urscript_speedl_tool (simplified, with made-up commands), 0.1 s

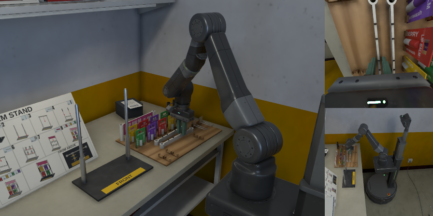R 100 671 1317, 0 100 0, -75 0 67, 18. Base. Camera 708, 0 38 92, 100 -1 0

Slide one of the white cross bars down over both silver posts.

speedl(in_tool([0.001, 0.001, 0.030, 0.00, 0.00, 0.00]), a=5)
rq_move(214)
set_base([0.000, 0.000, 0.00])
